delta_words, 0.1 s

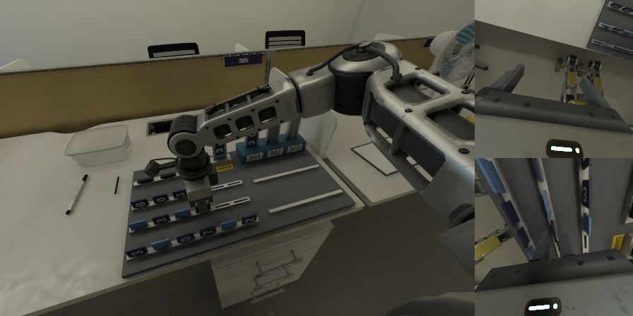R -89 409 281, 0 100 0, -30 0 95, 18. L -379 157 46, 0 100 0, 95 0 31, 110. Base. Head -18 42. Camera 461, 0 67 74, 100 0 0

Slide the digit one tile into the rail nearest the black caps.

R down 8 tipaway 0 L right 0 B500500500
